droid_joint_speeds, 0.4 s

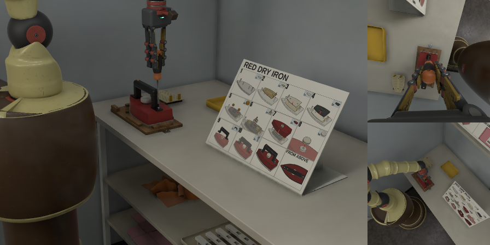R joints 12 -8 32 112 0 43 -105, 436 -88 240, 0 0 -100, -100 -5 0, 30. Torso joints 252. Base. Camera -667 -1412 701, 63 68 -37, 74 -68 1

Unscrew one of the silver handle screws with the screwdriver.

[0.02, -0.01, 0.00, 0.01, 0.01, -0.01, -2.18, 0.84, 0.000, 0.000, 0.000, 0.000]
